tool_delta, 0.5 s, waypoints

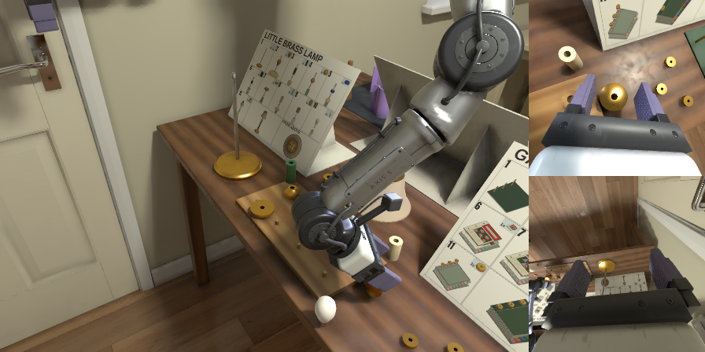R -447 208 816, 0 100 0, -53 0 85, 94. L 213 543 465, 75 67 2, 3 0 -100, 62. Base. Camera 615, 0 59 81, 100 0 0

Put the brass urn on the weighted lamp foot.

R500501500 L484499514500500500496 B499500500
